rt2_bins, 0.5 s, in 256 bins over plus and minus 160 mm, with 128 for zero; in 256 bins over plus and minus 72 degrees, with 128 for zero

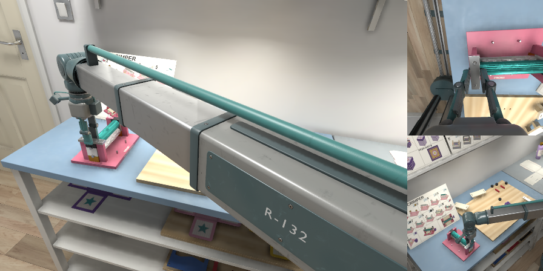R 758 -457 104, 0 0 -100, 6 -100 0, 22. Base. Camera 279 109 529, 17 -84 -52, -97 -23 5

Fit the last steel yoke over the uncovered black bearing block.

0 126 128 143 128 128 128 169 128 128 128
